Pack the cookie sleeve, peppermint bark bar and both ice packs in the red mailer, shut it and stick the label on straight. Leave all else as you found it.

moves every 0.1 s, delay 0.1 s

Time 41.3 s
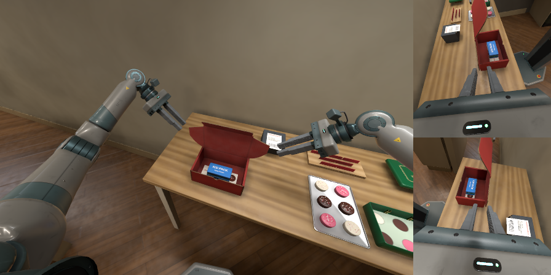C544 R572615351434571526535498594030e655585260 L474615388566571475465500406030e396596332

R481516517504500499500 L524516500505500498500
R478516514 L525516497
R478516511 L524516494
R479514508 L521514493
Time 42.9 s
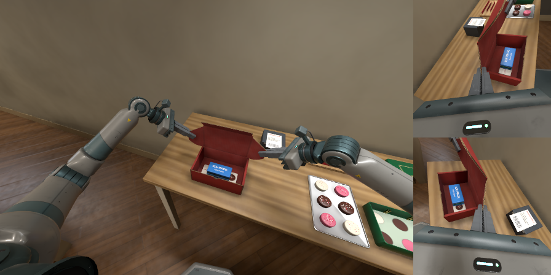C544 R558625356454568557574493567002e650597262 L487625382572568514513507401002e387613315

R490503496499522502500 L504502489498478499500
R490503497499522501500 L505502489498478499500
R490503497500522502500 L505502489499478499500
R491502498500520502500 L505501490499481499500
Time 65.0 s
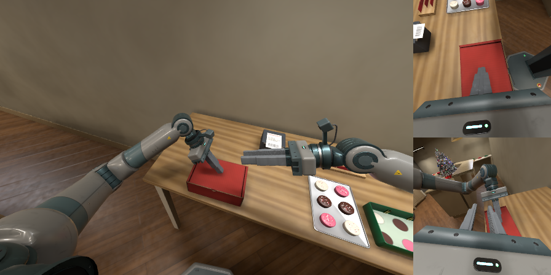C544 R531594327410534526540543581032e658576259 L516640345554582481469499405000e410620322

R563496534484511514500 L463468528e481478509
R562497533484511514500 L459472531e480479507
R562496534484512514500 L464478527
R563497534484512514500 L472483522
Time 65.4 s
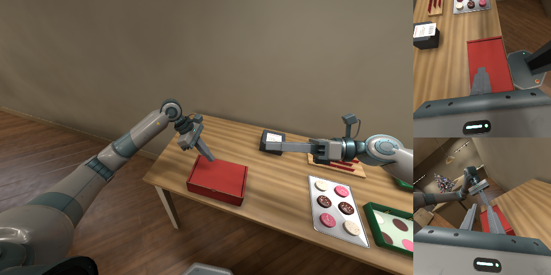C544 R552593339409524532540563567032e661578247 L505630354554582482469499405000e405613326

R564497534484512513500 L483490513
R564497534484511513500
R564498534484512513500 L497498501
R564500534484512514500
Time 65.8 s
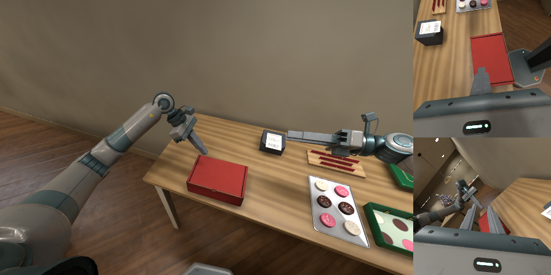C544 R573592350410517540537579549032e662578242 L500627358554582481468499405000e401610327

R562508534483513515500
R559518532481514516500
R550535528480515517500
R539549522479515517500e494518503
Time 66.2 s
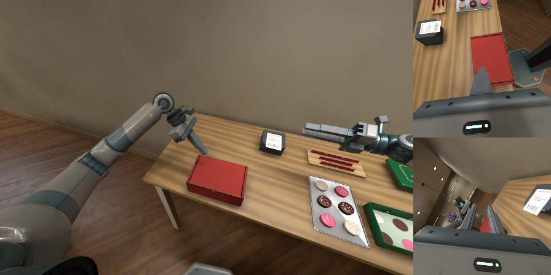C544 R594595361414511550527592527032e662580242 L500627358554582481469499405000e401610327

R525561515480514516500
R514567509481513515500
R506570504483513514500
R502571502484512513500
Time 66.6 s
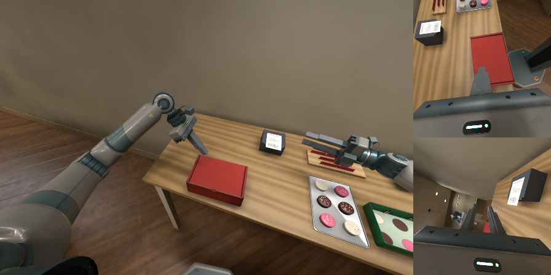C544 R603615366421508561511599502032e659587242 L500627358554582481469499405000e401610327

R500567502485511512500
R497561504486509510500
R491548510489507508500
R484536516493505505500
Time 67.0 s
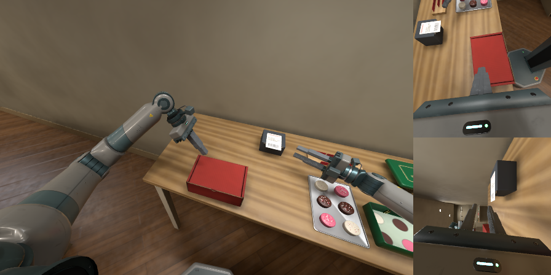C544 R603636367427508568497599485032e655598242 L500627358554582481469499405000e401610327

R478522519496503503500
R478513519
R484505514
hold
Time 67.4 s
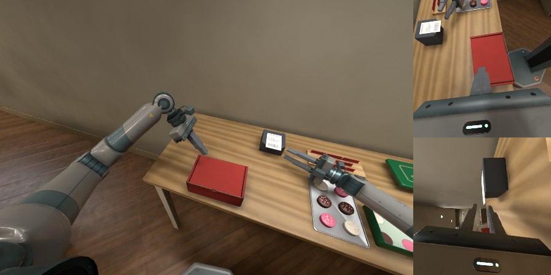C544 R597644373429508570492598481032e650605246 L500627358554582481469499405000e401610327

hold
L499499499
hold
hold
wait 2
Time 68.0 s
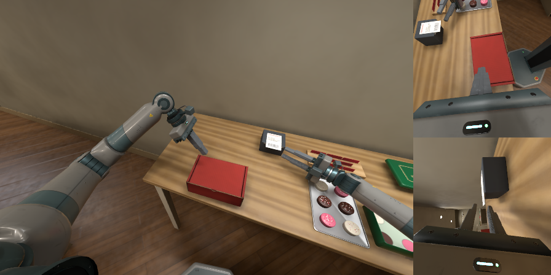C544 R596645375430509570492598480032e649606248 L500627358554582481469499405000e401610327

hold
L498500500
hold
hold
L499499499
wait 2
R493500507
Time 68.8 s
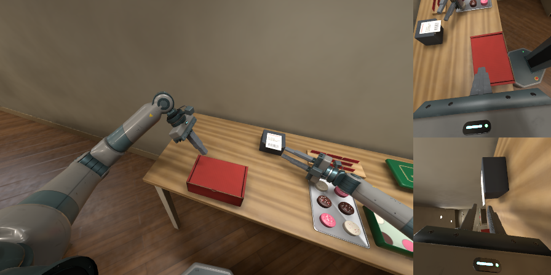C544 R596645375430509570492598480032e649606248 L500627358554582481469499405000e401610327

R487500514
R482500520500501500500
R483500520
R485500517
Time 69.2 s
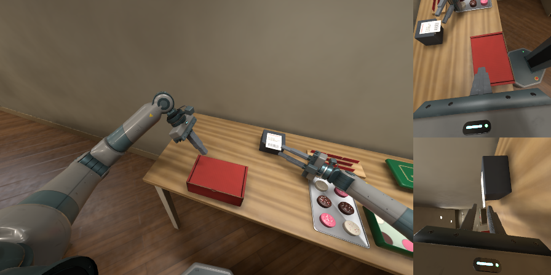C544 R593645379430508571492598480032e648607252 L500627358554582481469499405000e401610327

R488498512
R491498507
R495498503
hold
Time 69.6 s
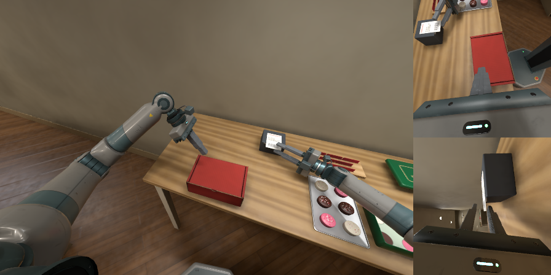C544 R589645383430509571492598480032e645609256 L500627358554582481469499405000e401610326

R499499499500500499468
R499499499
hold
hold
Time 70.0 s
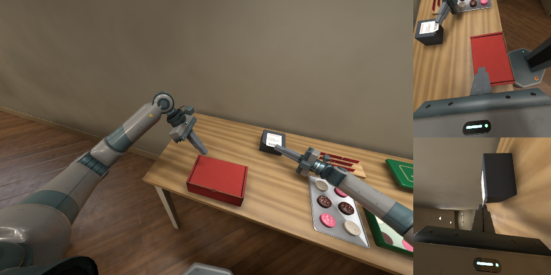C544 R589646383430509571493598480000e645609256 L500627358554582481469499405000e401610326

hold
hold
R498491497
R497483494
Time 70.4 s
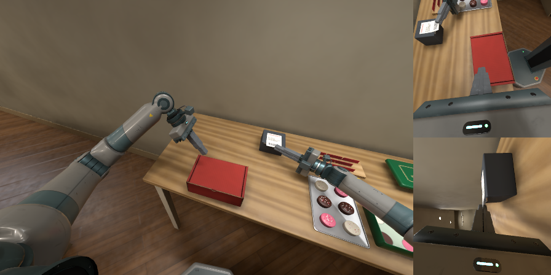C544 R589645383430509571493598480000e645608256 L500627358554582481469499405000e401610327

R496475489
R495471484
R493467482
R492466482501500501500
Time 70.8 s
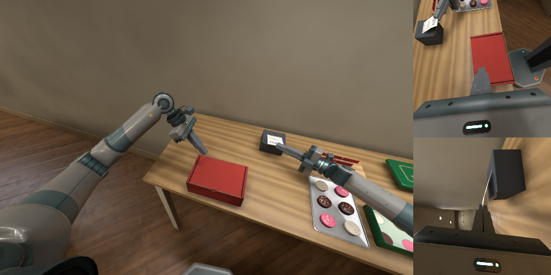C544 R588638380430509571493598480000e649605253 L500627358554582481468499405000e401610326

R486468481503500501500
R477472478506499503500e504501484
R462479472511499504500
R449486468516499506500
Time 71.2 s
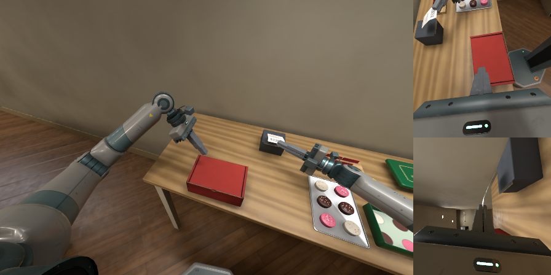C544 R583628374430506571491598484000e652601248 L500627358554582481469499405000e401610327

R441492464518499506500
R438494463519499506500
R438495462515500505500
R437496463511500504500
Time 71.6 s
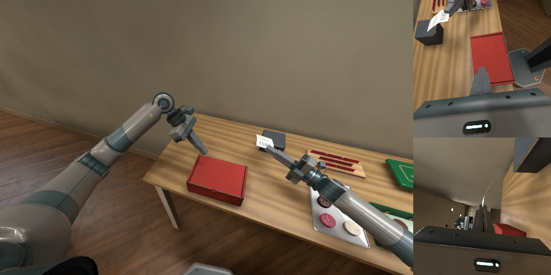C544 R564625363430488570486599502000e645616239 L500627358554582481469499405000e401610327

R437496464505499502500
R436497465500499500500
R436498465495498498500
R435499466490499497500
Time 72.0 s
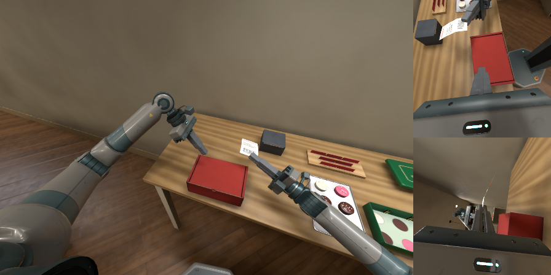C544 R544625352430483569484598508000e635629233 L500627359554582481469499405000e401610327

R435499466486498495500
R436500467484498494500
R442501469484498494500
R450504472485499494500
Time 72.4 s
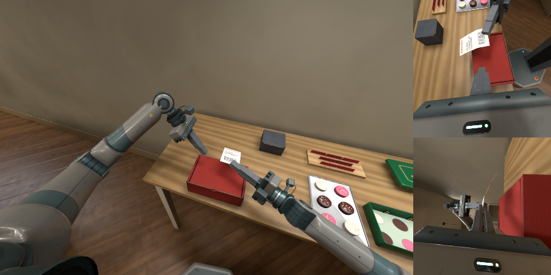C544 R523625342428497570489599493000e633630236 L500627359554582481469499405000e401610327

R464510478489499496500
R477515484493499497500
R488514490
hold
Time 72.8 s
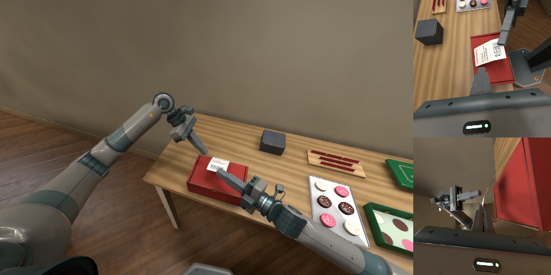C544 R511628336428508569493598481000e631631243 L500627359554582481469499405000e401610327

hold
hold
hold
hold
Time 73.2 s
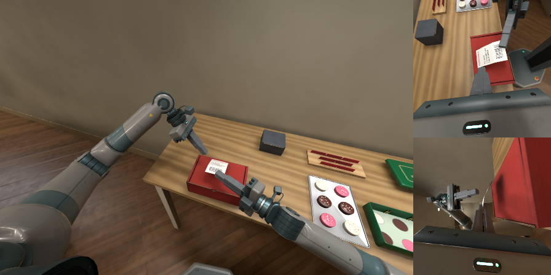C544 R511629335428509569493598480000e630632242 L500627359554582481469499405000e401610327

hold
R501499499
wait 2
R504505498500501500500
R507511497 L502500498
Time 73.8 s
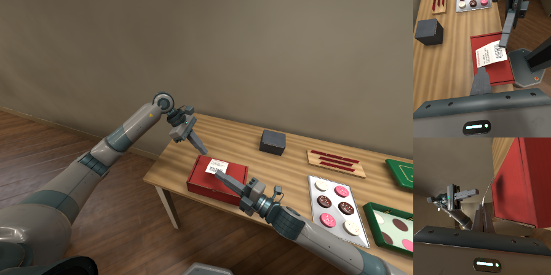C544 R511629335428509569493598480000e630632242 L500627359554582481469499405000e401610327

R506517496 L511503495
R503519495 L523508491
R500518495 L538514487
R499515496 L547519485501501500500
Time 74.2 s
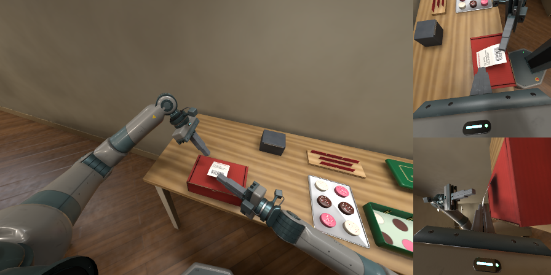C544 R513635334428509569493598480000e630633239 L504629357554582481469499405000e403610327

R499509497 L544523486
R500505498 L535525488
R500501499 L520525492
L509522495
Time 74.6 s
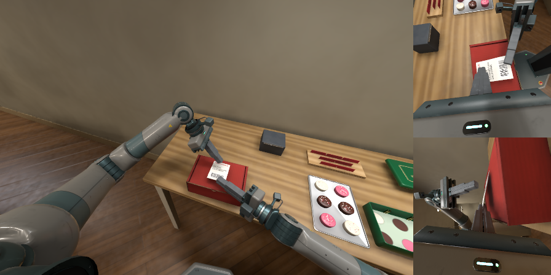C544 R512638333428509569493598480000e628634236 L517636353554582481468500405000e412615328

L502518498
L500514499
hold
R499499499500501500516
